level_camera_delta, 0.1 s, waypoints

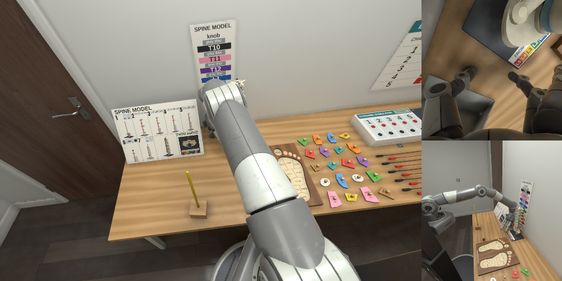R -30 821 689, 8 99 -10, 62 -13 -78, 72, tips 0 -49 176, 30 125 157, 0 46 178, -30 123 159. Base. Camera 858, -6 77 63, 100 8 0

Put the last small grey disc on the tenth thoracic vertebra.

R499502452499503500501t500501500i500499501m500500500r500502498 B500500500
